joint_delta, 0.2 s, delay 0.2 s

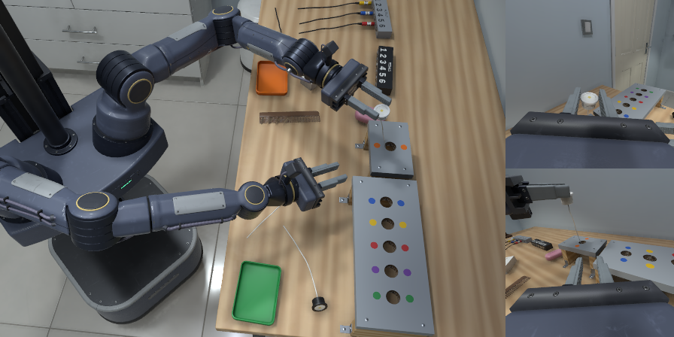R joints -25 92 46 41 36 10 76, 583 415 134, 31 94 -17, 95 -31 0, 26. L joints 92 76 107 96 66 -19 6, 572 540 255, 100 6 -2, 6 -98 -21, 34. Torso joints 433. Camera 849 -81 992, -40 36 -84, 68 73 -2

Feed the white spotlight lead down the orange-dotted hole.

R501502502501499499498500 L409588592493228307699494
